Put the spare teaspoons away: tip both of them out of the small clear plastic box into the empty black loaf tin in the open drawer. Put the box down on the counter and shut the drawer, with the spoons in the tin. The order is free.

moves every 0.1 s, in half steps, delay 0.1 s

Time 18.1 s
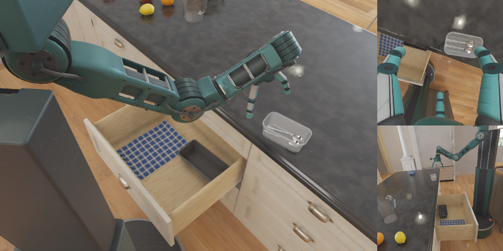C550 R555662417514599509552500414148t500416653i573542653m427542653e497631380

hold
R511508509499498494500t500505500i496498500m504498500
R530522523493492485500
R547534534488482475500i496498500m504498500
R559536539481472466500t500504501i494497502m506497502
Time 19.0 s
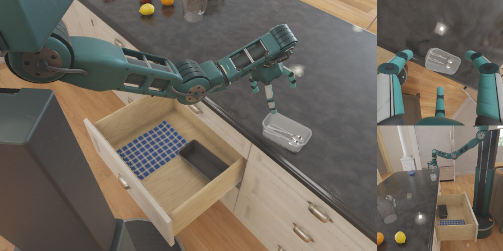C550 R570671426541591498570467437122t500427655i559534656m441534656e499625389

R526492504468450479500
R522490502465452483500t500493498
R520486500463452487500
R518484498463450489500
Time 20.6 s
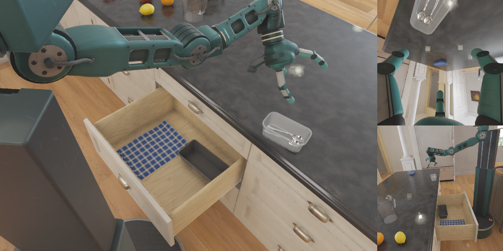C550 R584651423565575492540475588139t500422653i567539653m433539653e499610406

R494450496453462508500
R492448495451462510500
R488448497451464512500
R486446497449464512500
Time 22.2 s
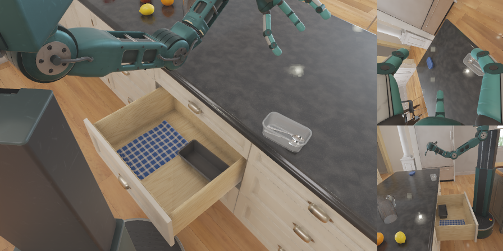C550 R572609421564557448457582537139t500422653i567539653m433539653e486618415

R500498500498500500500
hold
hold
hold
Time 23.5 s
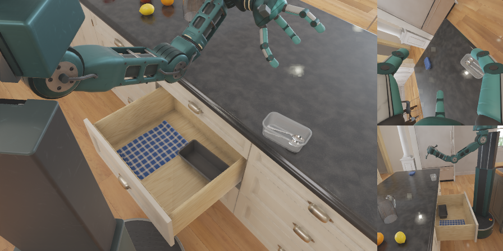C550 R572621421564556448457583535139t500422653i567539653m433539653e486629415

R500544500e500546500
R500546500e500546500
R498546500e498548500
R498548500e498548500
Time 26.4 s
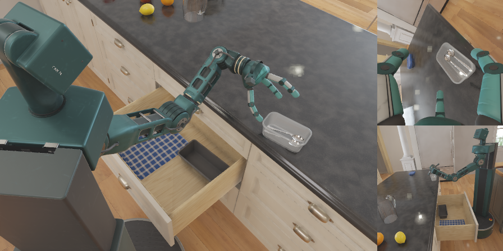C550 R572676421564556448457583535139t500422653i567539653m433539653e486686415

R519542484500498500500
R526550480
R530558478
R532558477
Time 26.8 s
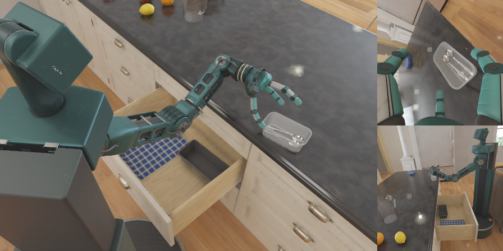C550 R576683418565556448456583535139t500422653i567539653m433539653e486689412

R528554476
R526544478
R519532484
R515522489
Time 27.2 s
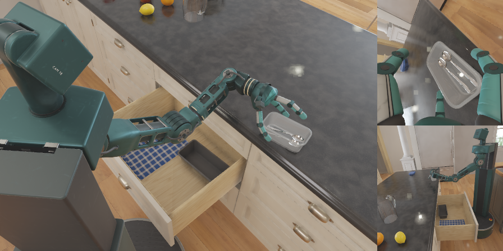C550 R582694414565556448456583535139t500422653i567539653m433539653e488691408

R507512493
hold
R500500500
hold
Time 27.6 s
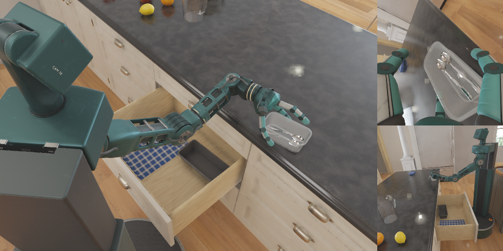C550 R584697412565556448456583535139t500422653i567539653m433539653e489692407

hold
Rt500492499i494496500m506496500
Rt500483493i481489503m519489503
Rt500475486i479488503m521488503
Rt500476485i479488502m521488502
Rt500484489i480488499m520488499
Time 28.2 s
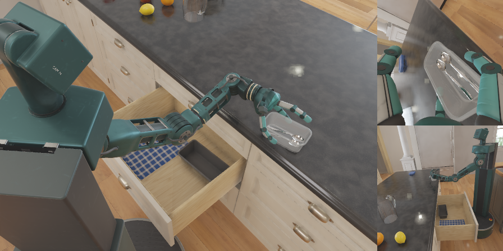C550 R584697412565556448456583535127t500406646i553530655m447530655e489692407

Rt500487491i482490498m518490498
Ri480488497m520488497
hold
hold
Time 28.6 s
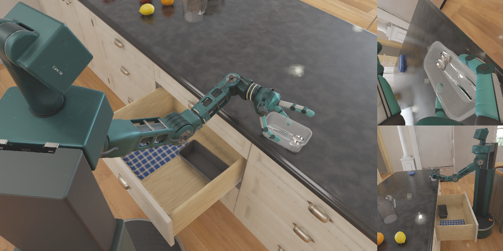C550 R584697412565556448456583535129t500386633i545526656m455526656e489692407

R500478500
R498454500
R494430500
R482424499500502502500
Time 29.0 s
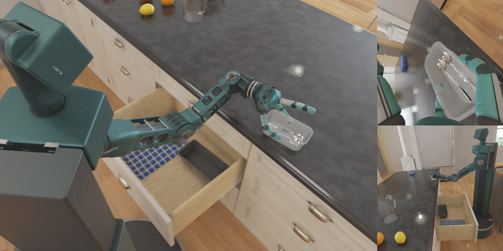C550 R584693412565556448456583535129t500384632i545526656m455526656e489691407

R442436495501508506500
R402460492503512510500
R377492488505512512500
R371516487507512515500
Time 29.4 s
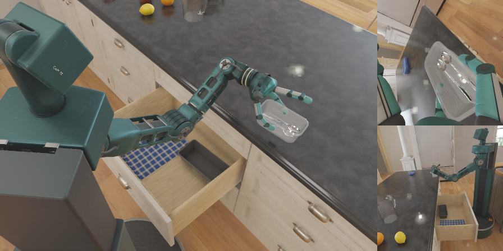C550 R574681411560559447455581538129t500384632i545526656m455526656e487691410

R374536490509510517500
R378550496511506517500
R387566505515502517500
R398580516518498520500
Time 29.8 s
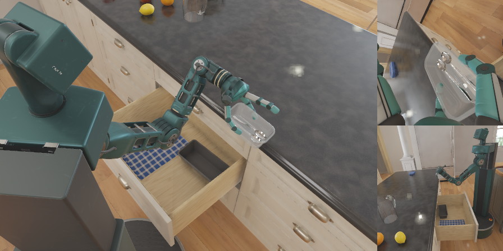C550 R548687409551568448449573546129t500384632i545526656m455526656e475702409

R415592527520492520500
R429602538522488520500
R440608545524486520500
R448608552524486520500
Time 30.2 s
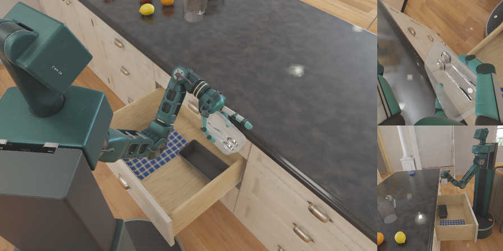C550 R530705415544581461438559552129t500384632i545526656m455526656e464712405

R453606556524488520500
R457606559526488520500
R459604563528490522500
R457604565528492524500
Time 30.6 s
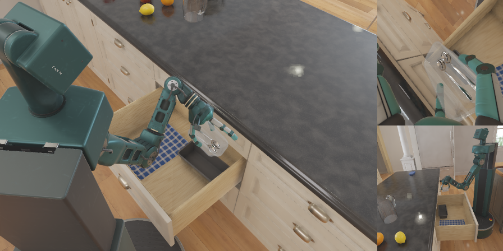C550 R519728426535592480426540554129t500384632i545526656m455526656e457717400

R454600566528494526500
R452596568528496526500
R450594570530498529500
R448594568530500531500
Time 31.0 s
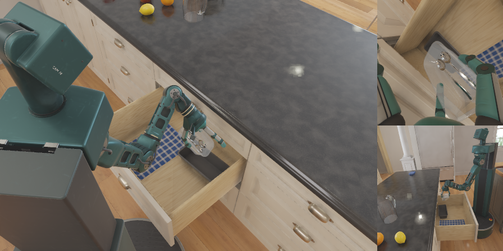C550 R510749441518598499419516556129t500384632i545526656m455526656e454720398

R451584562528502528500
R453574556524504526500
R462554545518504520500
R473536532515502515500
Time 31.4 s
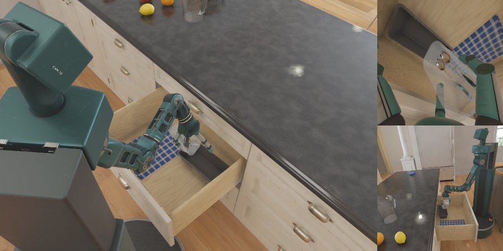C550 R499767454499598517419489558129t500384632i545526656m455526656e453720398

R487516517
hold
R500500500502500500500
hold
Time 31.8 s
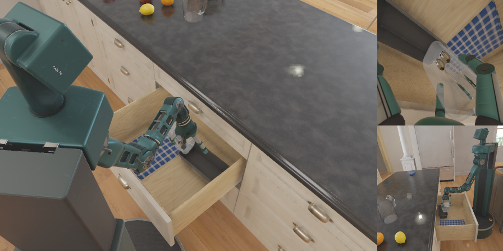C550 R495772459492597523421480557129t500384632i545526656m455526656e453720398

hold
R510504503505502506500
R520514506511504513500
R528522506516506521500
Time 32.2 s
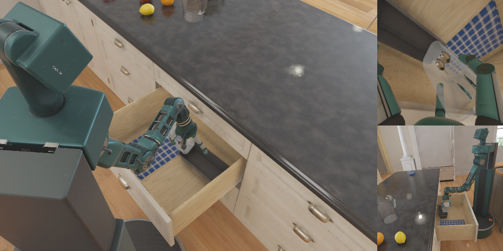C550 R495773459491596525421478557129t500384632i545526656m455526656e454720397

R532524507518508524500
R534526505522510526500
R530526502524510526500
R526526498526510528500
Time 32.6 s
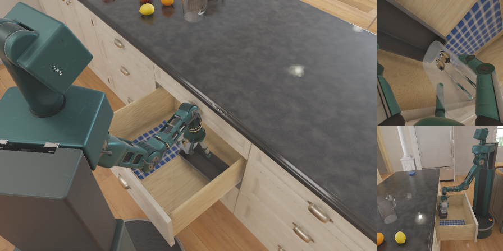C550 R501778461478590538429458557129t500384632i545526656m455526656e461718397

R522522496526510528500
R519520494526510528500
R517518491526508526500
R515512493526508526500
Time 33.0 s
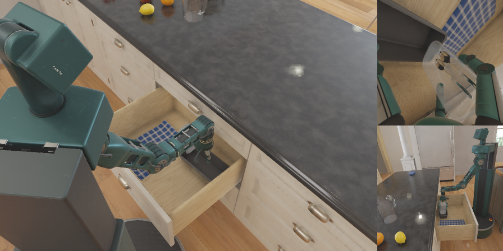C550 R505783461464575555444435552129t500384632i545526656m455526656e468716394

R511508491526508526500
R511504491528510526500
R509502491528512524500
R505498492528512520500
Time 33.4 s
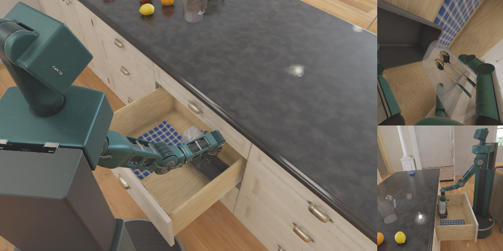C550 R507784459455556570461417541129t500384632i545526656m455526656e476712392

R501496492529512518500
R501494492527514518500
R501494492525514516500
R499496494519512512500
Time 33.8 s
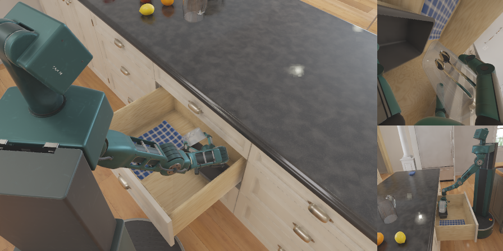C550 R508783458455534583477406526129t500384632i545526656m455526656e482710389

R500496496513508507500
R500496498506504502500
hold
R498500500
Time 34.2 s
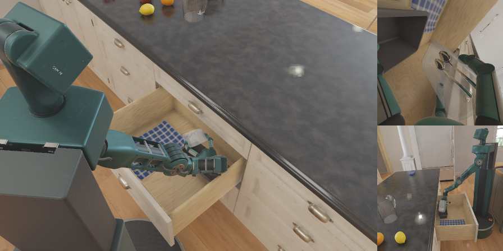C550 R509781458459522588484403517129t500384632i545526656m455526656e484708387

hold
hold
R494484501
R488466503
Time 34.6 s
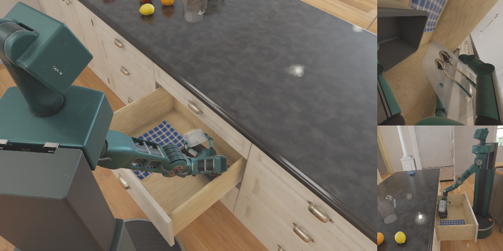C550 R508782458459523588484403517129t500384632i545526656m455526656e484709387

R482458501
R484454501
R486454503
R480432504
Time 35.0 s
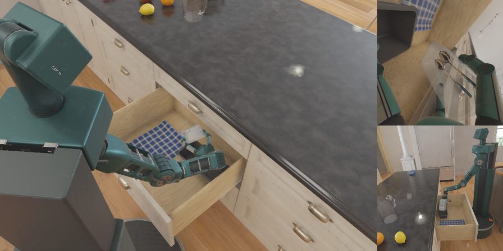C550 R506774458459523588484403518129t500384632i545526656m455526656e472718382

R469404505
R463390505
R465398505
R478432504
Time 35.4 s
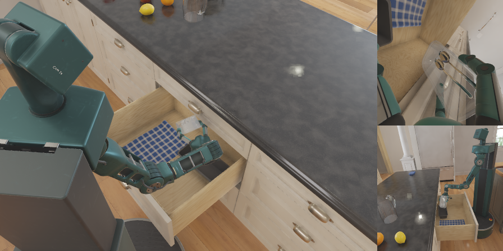C550 R500757459460524588484403519129t500384632i545526656m455526656e463723379

R496486502
R510528499
R516542497
R514542497
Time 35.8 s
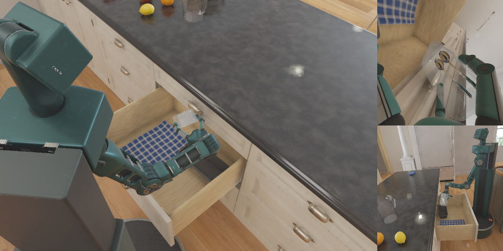C550 R498752459459523588484403518129t500384632i545526656m455526656e462724378

R514542497
R514542497
R514542497
R514542497
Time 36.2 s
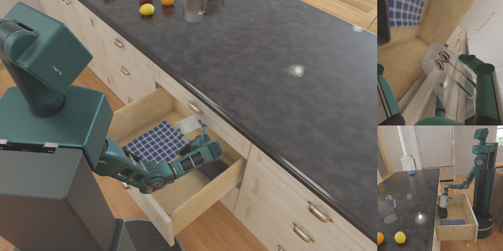C550 R501760459459522588484403517129t500384632i545526656m455526656e465722379

R514542497
R514542499
R514542499
R514542497
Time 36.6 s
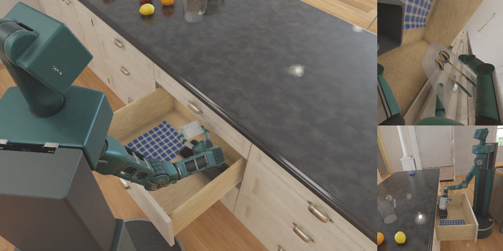C550 R504769458459522588484403517129t500384632i545526656m455526656e469720381

R516544497
R516544497
R514538499
R504512498
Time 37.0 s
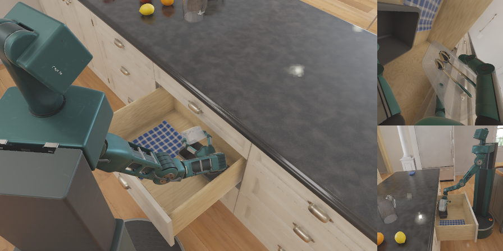C550 R507778458459522588484403517129t500384632i545526656m455526656e477714384

R494480501
R484462501
R482454502
R484454501
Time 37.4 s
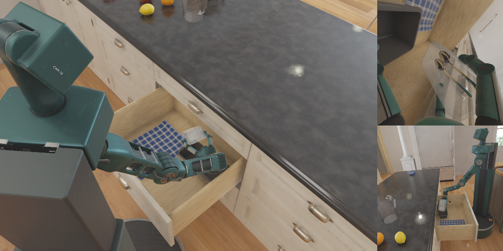C550 R507776458459523588484403518129t500384632i545526656m455526656e475716383

R486456501
R494482501
R508530499
R518558498
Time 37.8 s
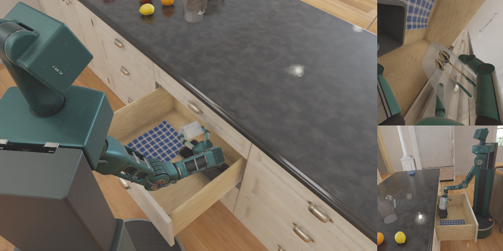C550 R504769458459523588484403518129t500384632i545526656m455526656e469720381

R516540497
R508514499
hold
hold
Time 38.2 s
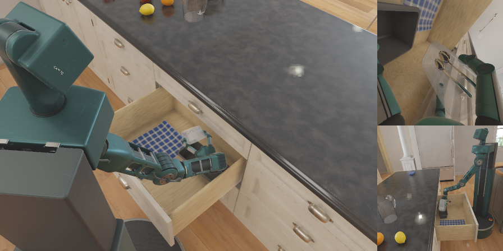C550 R507777458459522588484403517129t500384632i545526656m455526656e476716383

hold
R482492519498488500500
R465482537496474500500
R456470549494472503500
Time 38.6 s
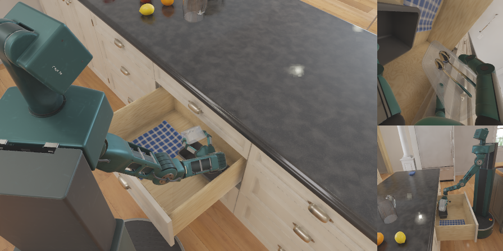C550 R506776459457523587484403517129t500384632i545526656m455526656e476715384

R452466548489478509500
R452466544489484511500
R468478527491490507500
R536528459507514491500
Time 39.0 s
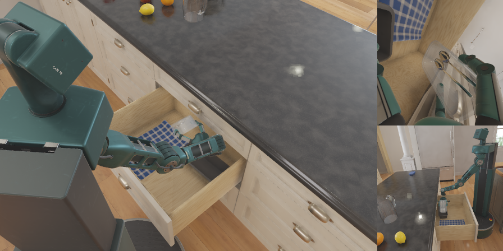C550 R496770468442526577485403521129t500384632i545526656m455526656e477711393

R595570399522532478500
R568552425517524485500
R508502495504502498500
R493494513498498500500
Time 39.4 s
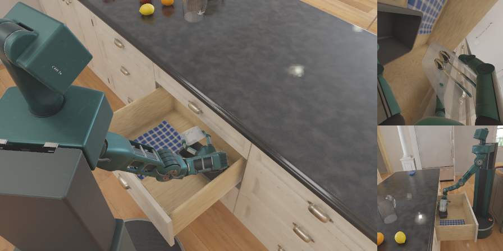C550 R506778457454523586479403515129t500384632i545526656m455526656e479713385

R511512489500506496500
R516514477
R509504487
hold
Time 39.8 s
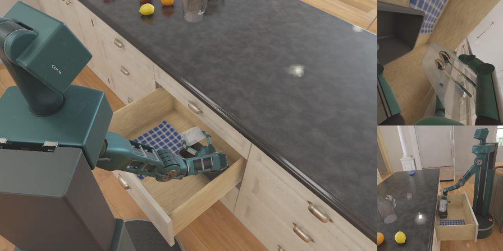C550 R507779457455524586478404516129t500384632i545526656m455526656e478714385

R500500502500500498500
hold
hold
R483484515499496508500
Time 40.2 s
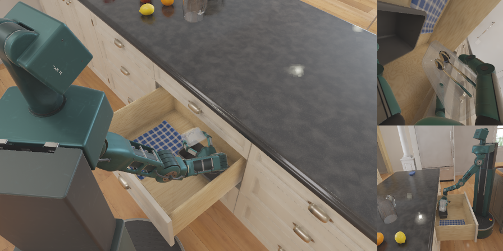C550 R507779457455524586478404516129t500384632i545526656m455526656e478714385

R465468531499492514500
R448458542497486518500
R442454543497484518500
R443454539495486518500
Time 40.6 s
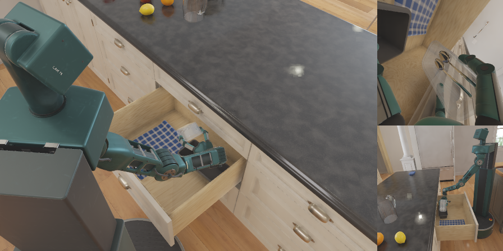C550 R501774462449522583484403516129t500384632i545526656m455526656e476714387

R445458532493486517500
R454468522493488513500
R486482505500498506500
R588522435517534485500
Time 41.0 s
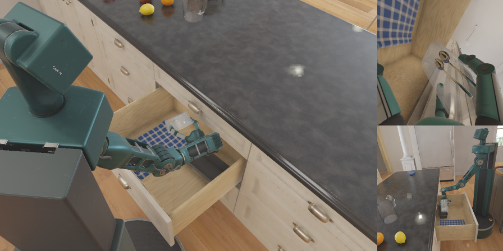C550 R490765469439520577494402520129t500384632i545526656m455526656e473714391

R669550376531564468500
R590514425517536483500
R464466519499490508500
R463486533498486506500
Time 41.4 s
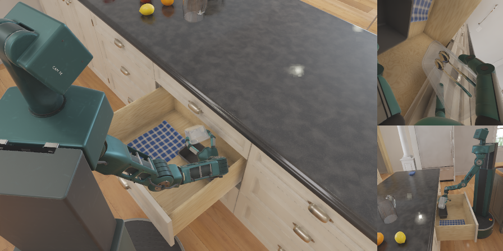C550 R509769454463515592487401510129t500384632i545526656m455526656e472719379

R531538487504510494500
R555544466507518491500
R530518480
hold
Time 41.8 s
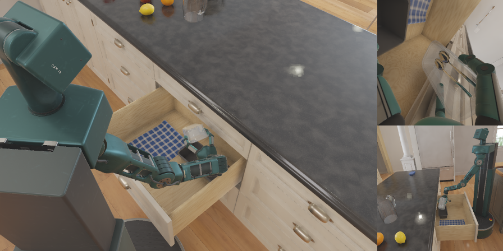C550 R509772456462514592486401510129t500384632i545526656m455526656e474717380

hold
hold
hold
R486472503505498508500
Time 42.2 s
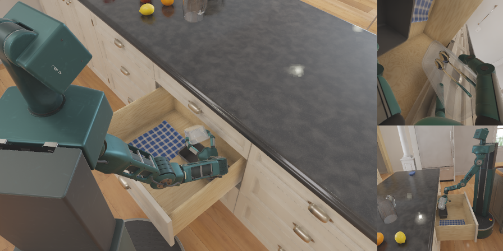C550 R510772456463514592486402510129t500384632i545526656m455526656e475717380

R469446505511494515500
R457430504512488519500
R458430501513486517500
R470442503511488515500
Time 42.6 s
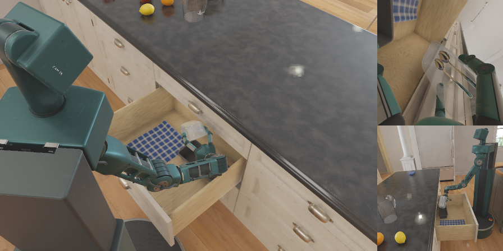C550 R505763456459506591494400504129t500384632i545526656m455526656e471720379

R490472505503494510500
R532560497474510494500
R572652484444528479500
R566644481450526480500
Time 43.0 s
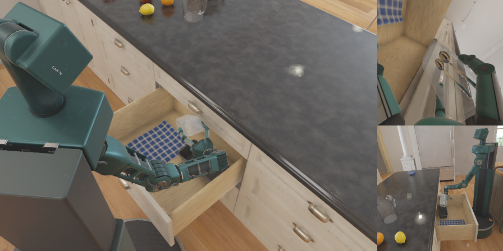C550 R503760457457507590499400507129t500384632i545526656m455526656e471720379

R506512497494502498500
R469428509523488508500
R484468503510496503500
R512532495488506495500
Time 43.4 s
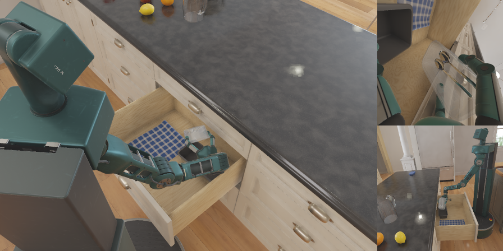C550 R508770456463519591495402519129t500384632i545526656m455526656e473718380

R518538496486508495500
hold
R500502500
R498498500500500498500
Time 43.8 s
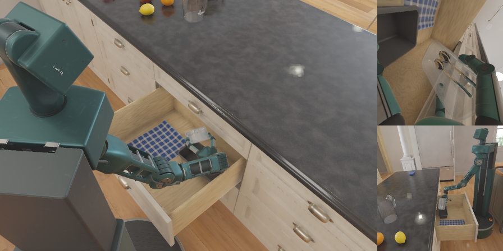C550 R510775455466526591493403525129t500384632i545526656m455526656e473718381

R500500500
hold
hold
R500496500504502504500
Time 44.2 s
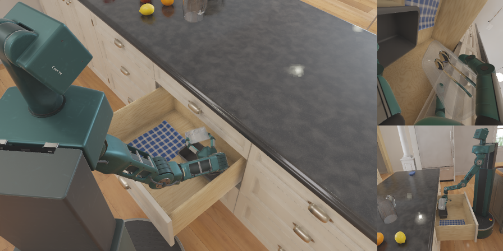C550 R510775455467526591493403525129t500384632i545526656m455526656e473718381

R498494498507504511500
R498494498511506515500
R498490498515508517500
R500484496518510520500
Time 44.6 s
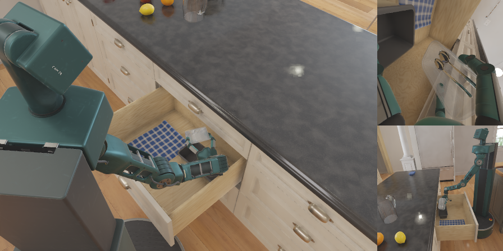C550 R510774455467520592499402521129t500384632i545526656m455526656e474718380

R499476494518508522500
R497464492520504522500
R495456490520502522500
R497460490518502520500
